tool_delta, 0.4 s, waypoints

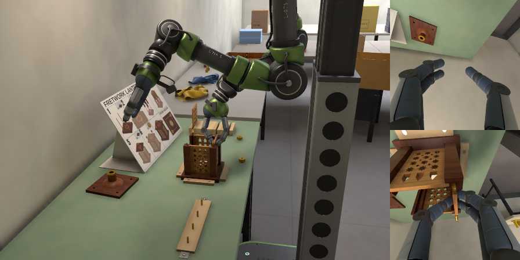R 56 534 1196, -5 88 -48, 98 -4 -18, 1, tips 0 -9 146, 12 9 147, -12 9 147. L -190 337 958, -49 87 -6, -3 -9 -100, 40, tips 0 29 145, 12 -28 146, -12 -28 146. Base. Camera 1441, -1 38 93, 100 3 0

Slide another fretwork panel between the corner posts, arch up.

R507499512500500500499t500509496i500492497m500491496 L500500500500500500501t500500500i500500500m500500500 B500500500
